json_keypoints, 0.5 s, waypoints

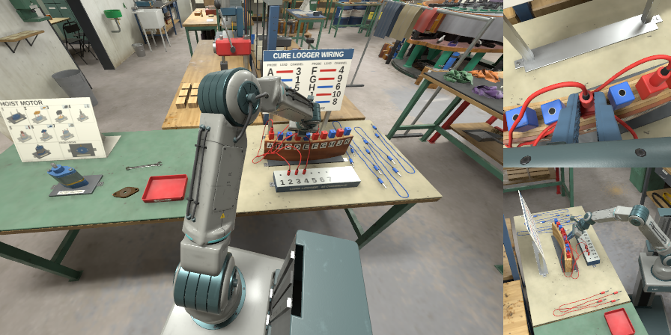R -116 -647 189, 3 -67 -75, -100 -5 0, 15. Base. Head -77 47. Camera -58 73 681, 15 -66 -73, -97 -22 0
{"arm": {"points": [-120.0, -566.8, 278.0, -98.7, -645.9, 188.5, -133.4, -647.6, 188.5]}, "base": [0.0, 0.0, 0.000], "head": [-1.344, 0.821]}

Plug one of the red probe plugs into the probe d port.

{"arm": {"points": [-119.7, -563.8, 273.3, -96.6, -641.9, 183.1, -135.1, -643.8, 183.1]}}
